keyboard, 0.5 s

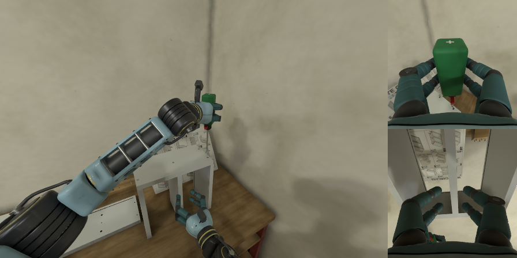R -30 458 390, -47 -1 88, -88 -7 -47, 37, tips 18 -27 131, 19 27 131, -19 27 131, -19 -26 131. L 55 152 514, 42 18 89, 90 2 -43, 34, tips 20 22 129, 19 -28 131, -19 -27 130, -19 23 130. Base. Head -10 24. Camera 644, 0 41 91, 100 0 0

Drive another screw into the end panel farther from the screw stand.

L> a5 r8 s2 x15
